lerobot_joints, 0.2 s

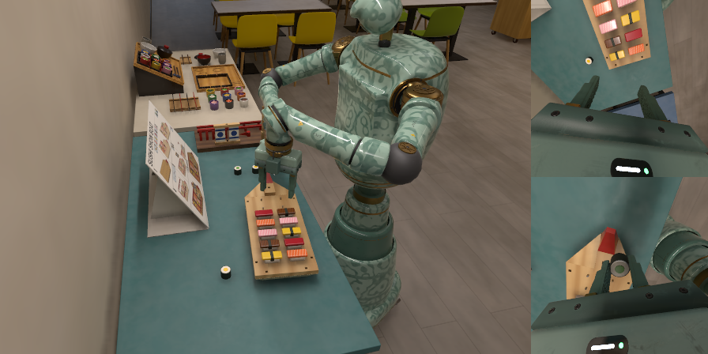R joints 68 29 -88 112 -150 109 116, 368 -91 900, -2 -2 -100, -93 -37 2, 31. L joints 91 54 -77 99 133 -125 -40, 481 301 1091, 0 0 -100, -79 62 0, 69. Torso joints 377. Base. Camera 734 1101 1713, -22 -79 -57, -97 26 1
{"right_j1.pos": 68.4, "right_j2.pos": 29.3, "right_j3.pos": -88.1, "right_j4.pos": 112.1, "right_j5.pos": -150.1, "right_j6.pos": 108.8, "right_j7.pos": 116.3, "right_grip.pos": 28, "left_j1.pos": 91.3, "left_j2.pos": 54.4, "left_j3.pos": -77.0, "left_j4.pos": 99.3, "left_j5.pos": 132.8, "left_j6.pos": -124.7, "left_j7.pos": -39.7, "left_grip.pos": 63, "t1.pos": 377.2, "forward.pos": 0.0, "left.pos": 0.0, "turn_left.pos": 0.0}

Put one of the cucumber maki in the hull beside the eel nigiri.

{"right_j1.pos": 71.6, "right_j2.pos": 18.8, "right_j3.pos": -91.5, "right_j4.pos": 104.3, "right_j5.pos": -146.7, "right_j6.pos": 106.1, "right_j7.pos": 121.3, "right_grip.pos": 23, "left_j1.pos": 91.3, "left_j2.pos": 54.5, "left_j3.pos": -76.9, "left_j4.pos": 99.3, "left_j5.pos": 132.8, "left_j6.pos": -124.7, "left_j7.pos": -39.8, "left_grip.pos": 63, "t1.pos": 376.9, "forward.pos": 0.0, "left.pos": -0.1, "turn_left.pos": 0.0}
